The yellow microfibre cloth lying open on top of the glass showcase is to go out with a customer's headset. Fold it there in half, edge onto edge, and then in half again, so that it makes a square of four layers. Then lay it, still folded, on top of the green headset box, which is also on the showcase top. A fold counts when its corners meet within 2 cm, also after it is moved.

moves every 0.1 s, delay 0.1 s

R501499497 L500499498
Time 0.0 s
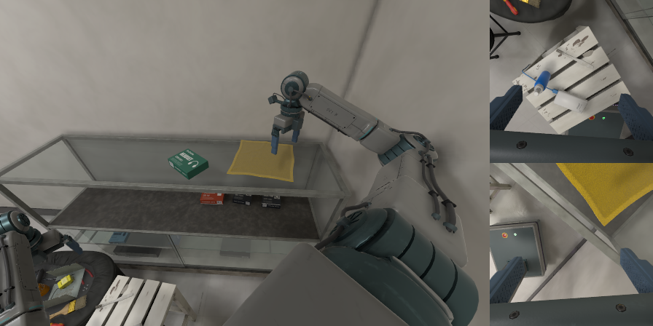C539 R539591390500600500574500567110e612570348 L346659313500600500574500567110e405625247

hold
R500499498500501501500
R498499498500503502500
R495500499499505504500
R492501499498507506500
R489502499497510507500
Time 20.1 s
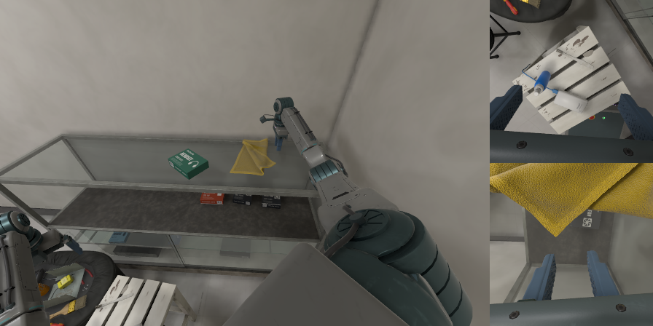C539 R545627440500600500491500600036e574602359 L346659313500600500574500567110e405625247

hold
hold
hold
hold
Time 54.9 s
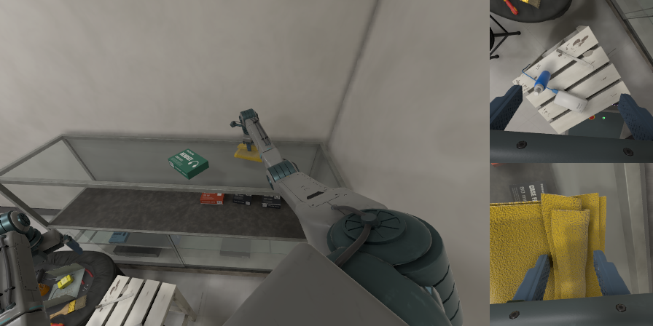C539 R510639465508595531525468591050e535602363 L346659313500600500574500567110e405625247

R502490506496500501500
R502489505494501502500
R502489505492501502500
R502490504492500502500
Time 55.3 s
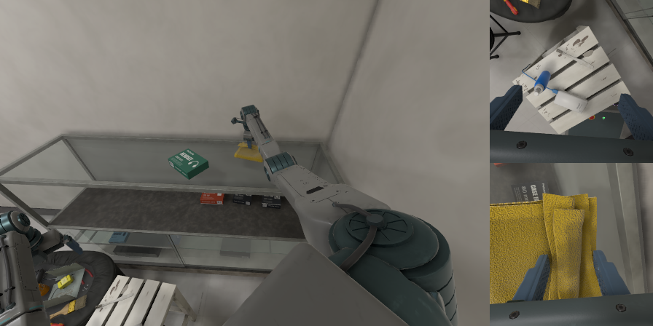C539 R511636467507596526525473593050e533597365 L346659313500600500574500567110e405625247

R501492501
hold
hold
hold
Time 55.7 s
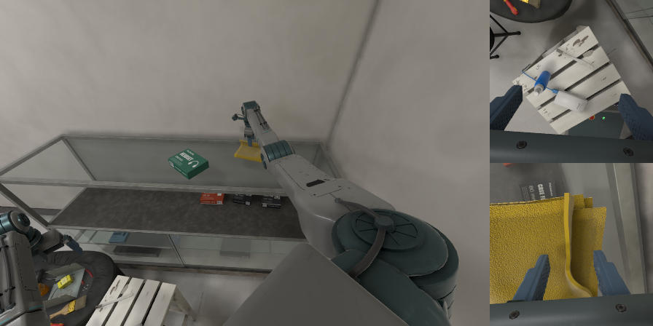C539 R511635468506598520525479594050e530587368 L346659313500600500574500567110e405625247

hold
hold
R500498497
hold
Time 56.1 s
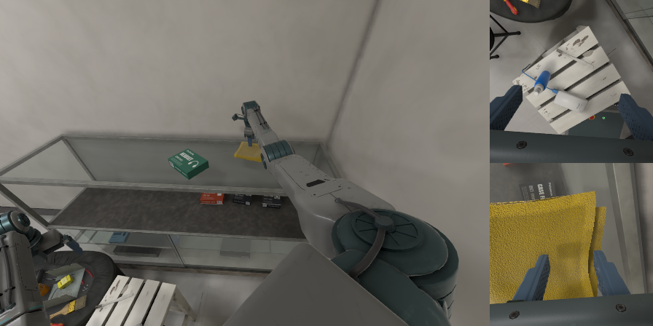C539 R511635468506598521525479594050e530587368 L346659313500600500574500567110e405625247

hold
R500498491497500504520
R500499485494500508500
R500499478491500512500
R500500473489499514500
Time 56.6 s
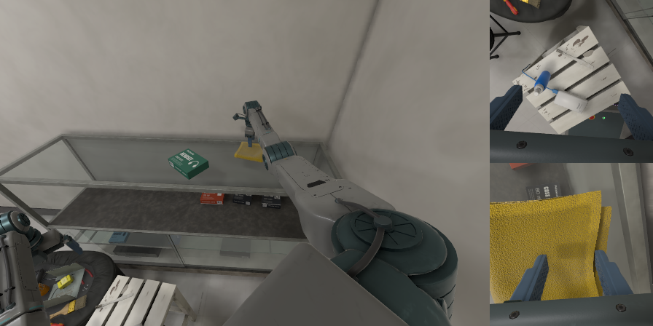C539 R511635465499599515527486595070e533589368 L346659313500600500574500567110e405625247

R500499475490499514500
R500499479491499511500
R499498486
R499497492497500503500
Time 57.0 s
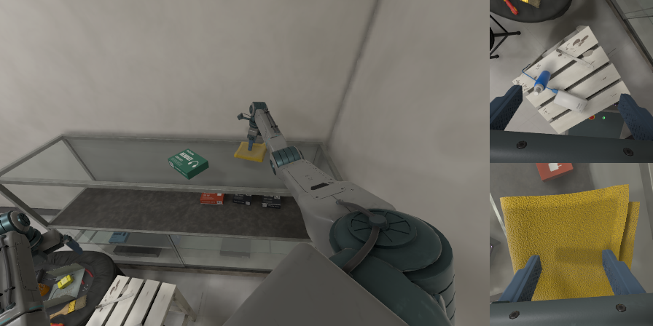C539 R511635458486599505527499596070e538592367 L346659313500600500574500567110e405625247

hold
hold
R500498497
hold
hold
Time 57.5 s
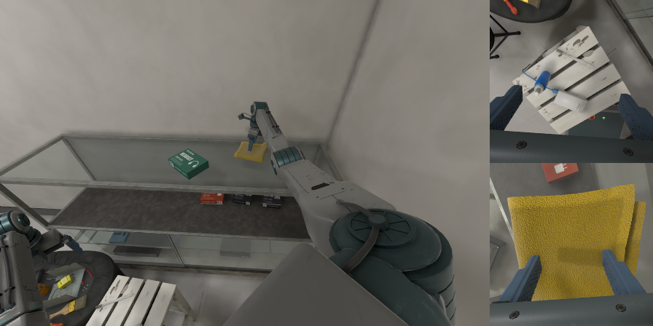C539 R511635458485599504527500596070e539592367 L346659313500600500574500567110e405625247

R500507499501500500486
R500516499
R500522500
R501521499
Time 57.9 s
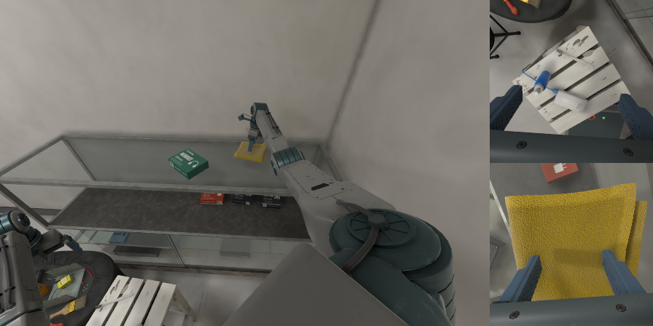C539 R511638458485599504527500596070e539593367 L346659313500600500574500567110e405625247

R505514496500504500500
R510507492499509499500
R517501488499515499500
R522500484498519498500
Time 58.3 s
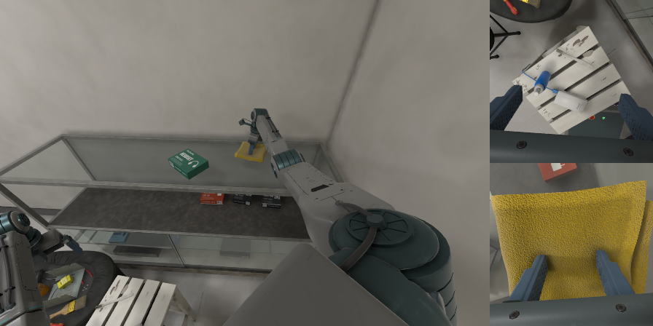C539 R513643457485599505532500595056e542597366 L346659313500600500574500567110e405625247

R524500482498521498500
R525500482498522497500
R525500482498523497500
R525500482498523497500
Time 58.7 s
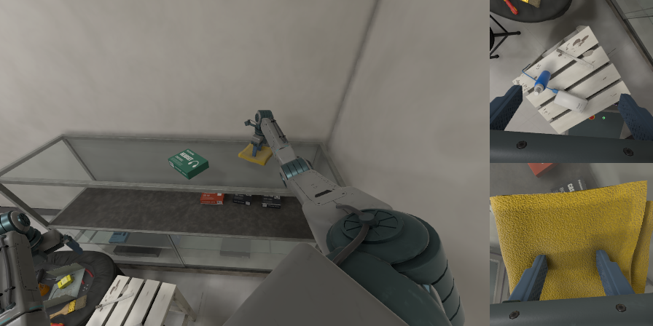C539 R520643453489599506554501584056e551604362 L346659313500600500574500567110e405625247

R525500482498523497500
R525500482498523497500
R525500483497523498500
R524500483497523498500
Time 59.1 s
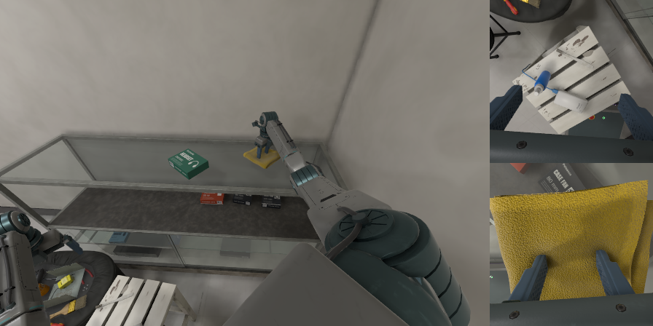C539 R527643448493600507572500570056e558607360 L346659313500600500574500567110e405625247

R524500484497524499500
R523500484497524499500
R524500484497523499500
R523500483497523499500
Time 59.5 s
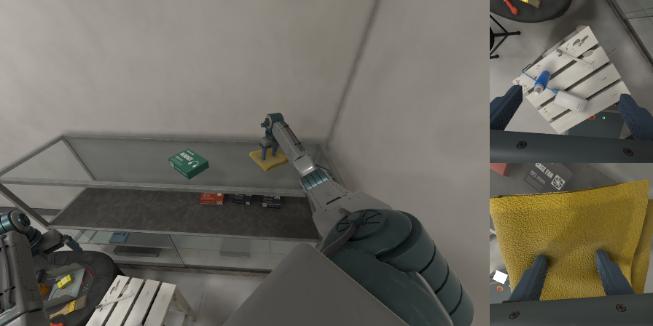C539 R536643443497600505589501545056e568609356 L346659313500600500574500567110e405625247

R523500483498523499500
R523500483498523499500
R524500484497523499500
R523500484497523499500
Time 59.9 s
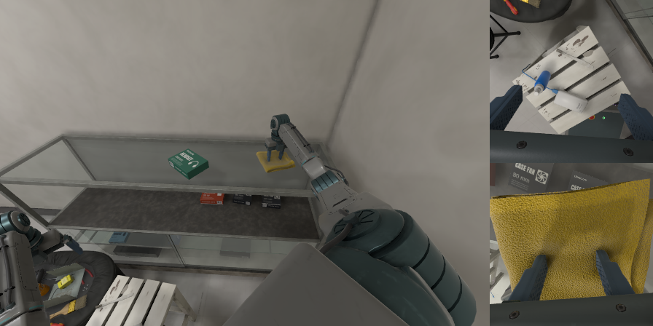C539 R542643438498600503597501524056e575609354 L346659313500600500574500567110e405625247

R519500486497520500500
R516499489498516500500
R510495492
R505489495
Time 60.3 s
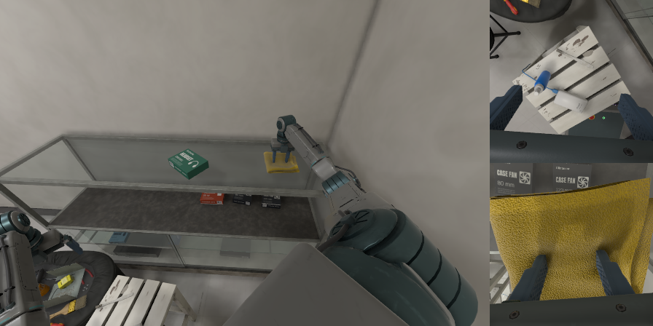C539 R549643434499600501600501501056e583607352 L346659313500600500574500567110e405625247

R502486497
R502485498
R513483500500500502500
R525482501500500504500
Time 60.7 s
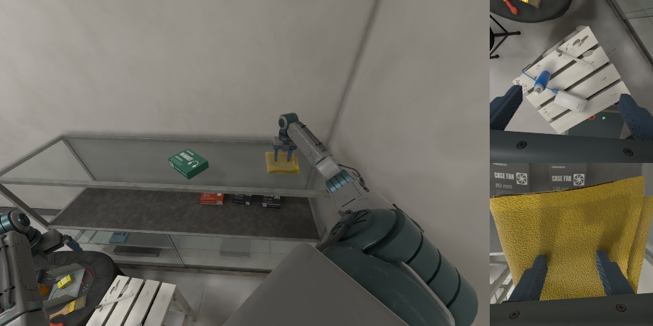C539 R550640433499600500600501497056e585605352 L346659313500600500574500567110e405625247

R538484503501501506500
R543488503501500507500
R539491503501500506500
R530493502500500505500
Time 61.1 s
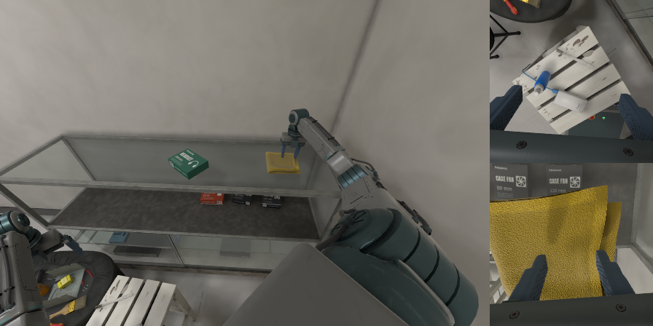C539 R560636435494600500600506497056e595598351 L346659313500600500574500567110e405625247

R517495501
hold
hold
hold
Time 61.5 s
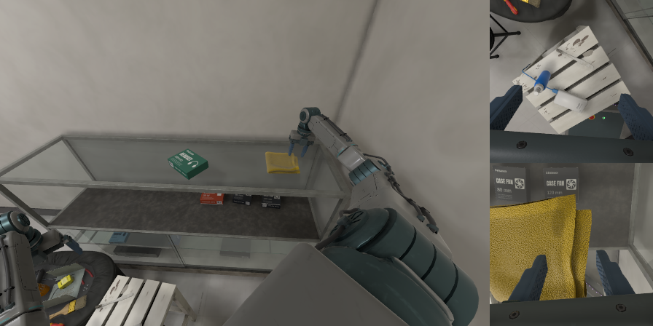C539 R568634436489599500599511497056e600593350 L346659313500600500574500567110e405625247

hold
hold
hold
R499510497501500504500
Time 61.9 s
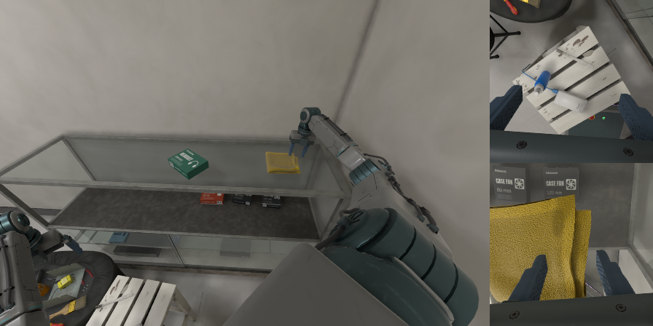C539 R568634436489599500599511497056e600593350 L346659313500600500574500567110e405625247

R497521497501500507500
R497525497
R499521498
R499514498
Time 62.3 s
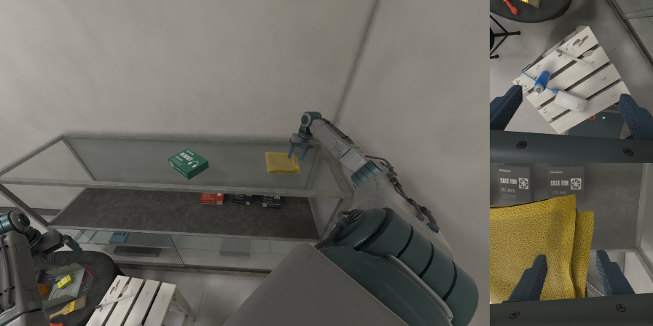C539 R567641436483599501599517497056e601594348 L346659313500600500574500567110e405625247

R500509498500500501500
hold
hold
R500499498
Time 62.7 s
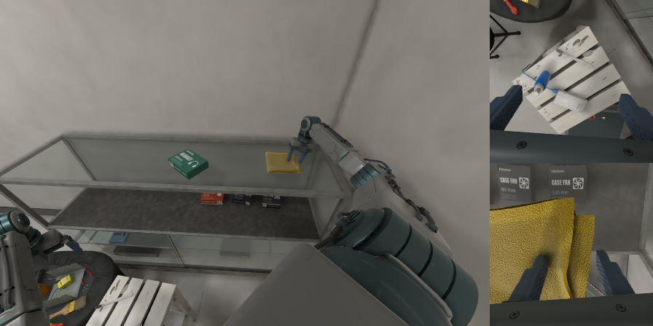C539 R567644436482598501598518497056e601595348 L346659313500600500574500567110e405625247

hold
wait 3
R499499499
hold
hold
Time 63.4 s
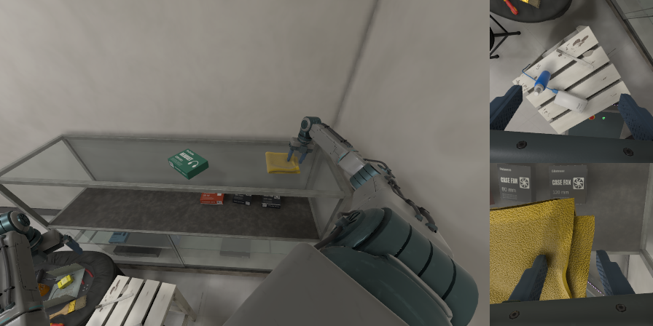C539 R567644436482598501598518497056e600596348 L346659313500600500574500567110e405625247

hold
R500499498500500500487
hold
hold
hold
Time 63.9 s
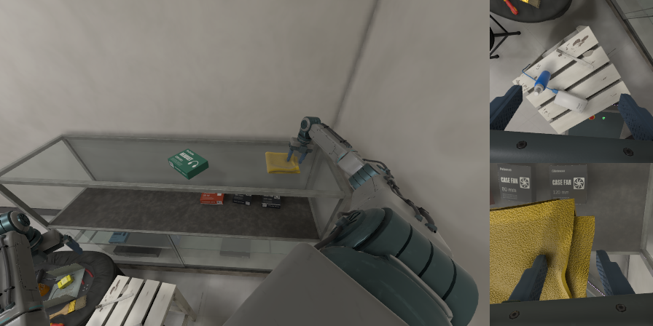C539 R567644436482598501598518497043e600596348 L346659313500600500574500567110e405625247

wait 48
R501498498500500499500
R501497498500500495500
R500496498500500490500
R499496498500500486500
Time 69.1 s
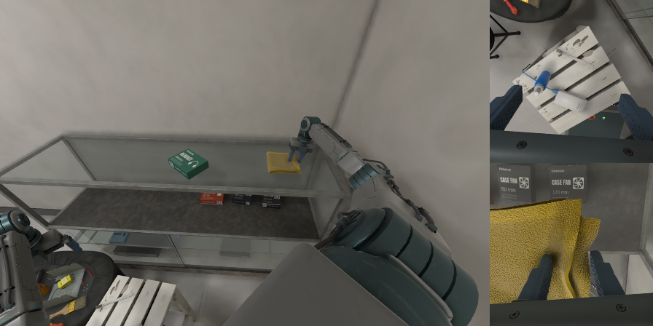C539 R567644436483599500599517497043e600596348 L346659313500600500574500567110e405625247

R499495499500501485500
R500496498500501489500
R500497498500500493500
hold
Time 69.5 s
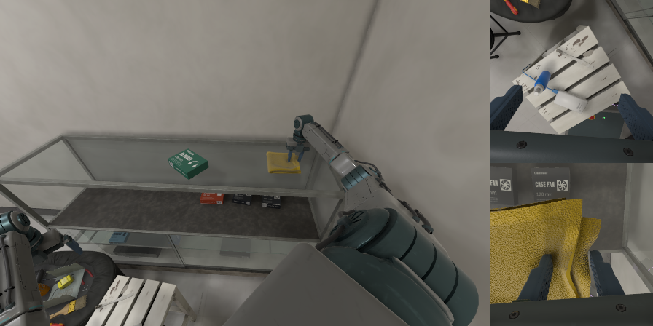C539 R567643436499600500600501496043e595599350 L346659313500600500574500567110e405625247

hold
R500498498500500500500
hold
R500499498500500501490
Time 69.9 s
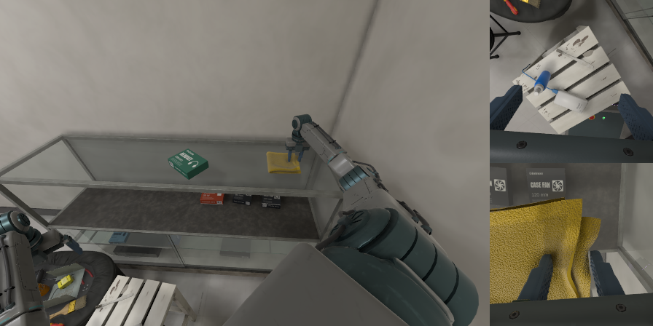C539 R567643436501600500600499496043e594600350 L346659313500600500574500567110e405625247

R500500498500500502490
R501500498500500502490
hold
hold
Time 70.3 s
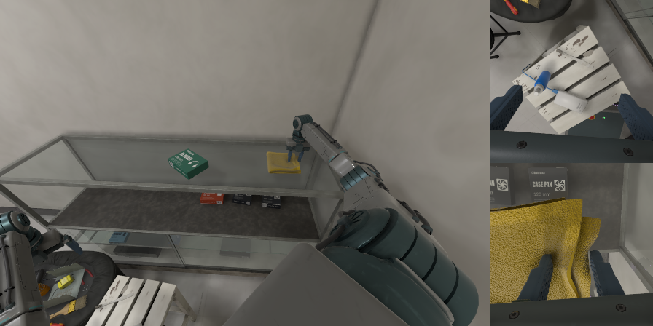C539 R567643436499600500600501496037e595599350 L346659313500600500574500567110e405625247

R500499499500500500490
R500499499500500500490
R500499498500500500490
R500499498501500500490
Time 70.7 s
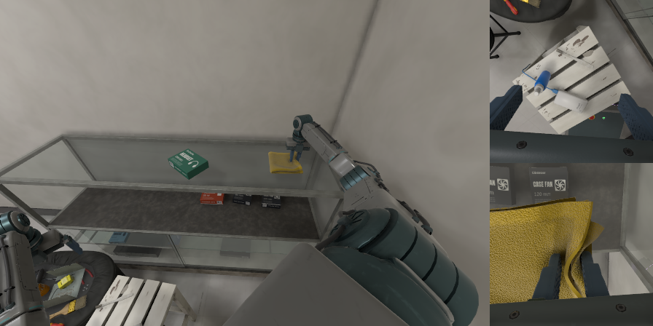C539 R567643436499600500600501496023e595599350 L346659313500600500574500567110e405625247

R500499498501500500490
R500499498500500500490
R500499498500500500493
R500499498500500500494
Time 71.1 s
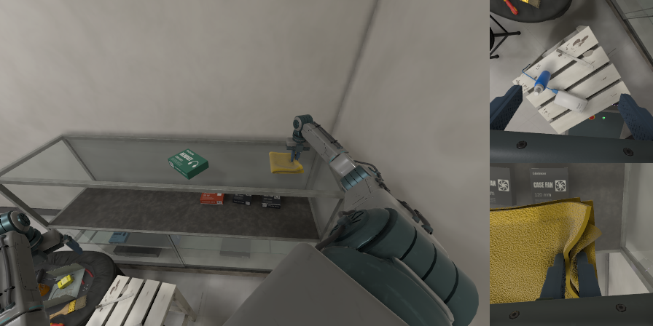C539 R567643436499600500600501496008e595599350 L346659313500600500574500567110e405625247

hold
hold
hold
R498490499500500499500
R495479499
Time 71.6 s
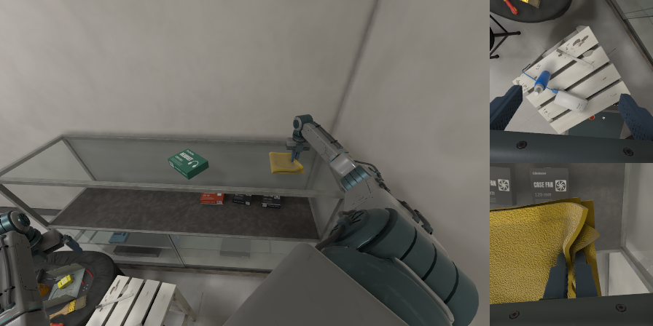C539 R567643436499600501600501496007e595599350 L346659313500600500574500567110e405625247

R488466499500500498500
R481458499500500497500
R474455498500500496500
R469455498501500497500
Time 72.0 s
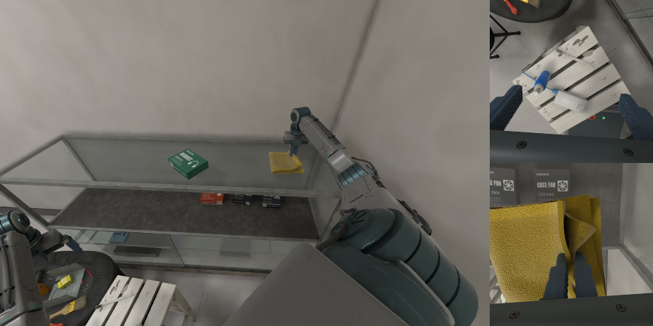C539 R562633436501600500600499497007e593598352 L346659313500600500574500567110e404625247

R465459499503500498500
R460464500506500500500
R456471500508500502500
R454478500509501503500
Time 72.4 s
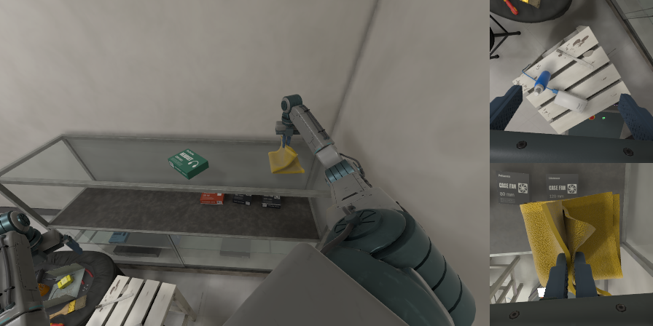C539 R550620436503600504600498497007e584599356 L346659313500600500574500567110e405625247

R458484499508501503500
R466489499506501502500
R479493499504500501500
hold
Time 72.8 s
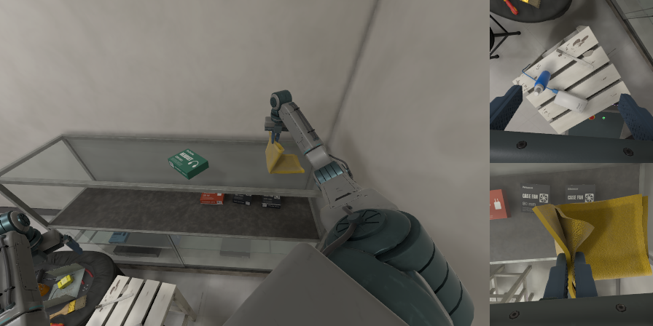C539 R536615437500599513600501495007e575602358 L346659313500600500574500567110e405625247

hold
hold
hold
hold
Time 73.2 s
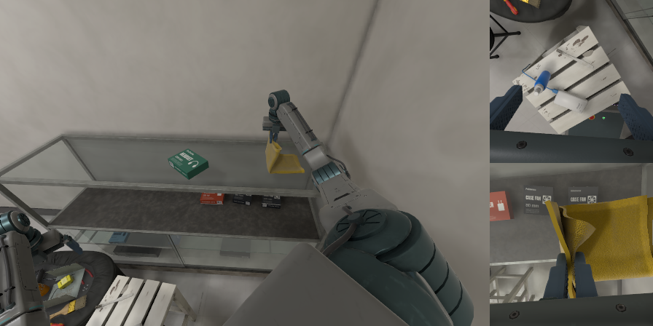C539 R536615437500599514600501496007e574602358 L346659313500600500574500567110e405625247

R488500498501500500500
R476502499503501499500
R461506500504501499500
R452510501504501498500
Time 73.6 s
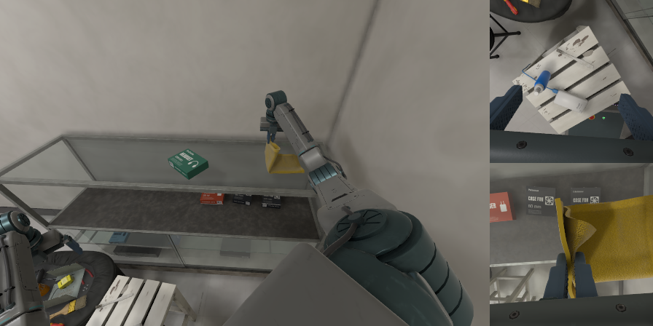C539 R529616437500599516600501495007e568605358 L346659313500600500574500567110e405625247

R449517500503501496500
R450523500502501493500
R454529499500502489500
R458532500498502485500
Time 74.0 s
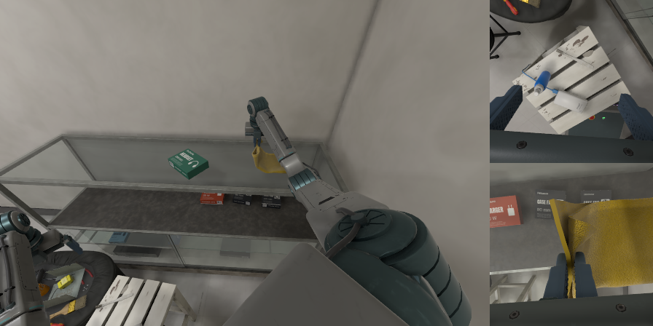C539 R515622438505598518600496494007e555610358 L346659313500600500574500567110e405625247

R464534500494502483500
R468532500490501482500
R470528499487501484500
R469522499485500487500
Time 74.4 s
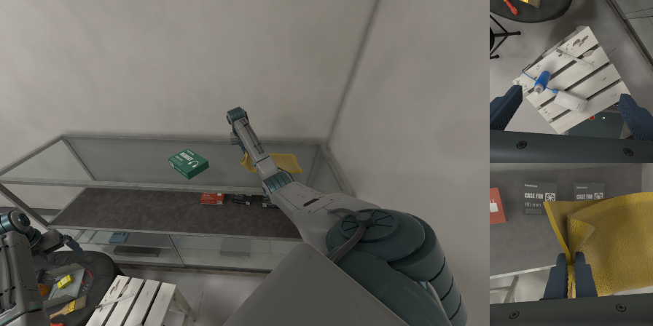C539 R503634438524597510597477493007e533612357 L346659313500600500574500567110e405625247

R471516498489500491500
R474512498
R483507497
hold
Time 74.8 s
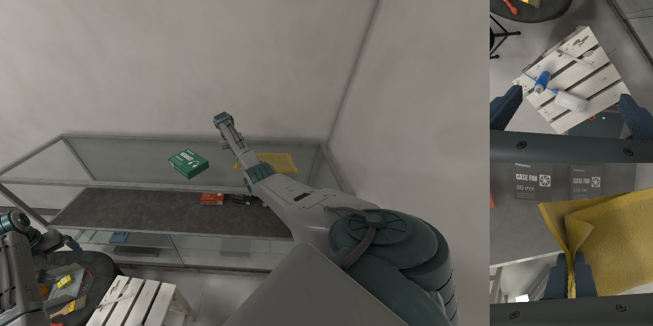C539 R493641438534594499594466496007e515602358 L346659313500600500574500567110e406625247

hold
hold
hold
hold
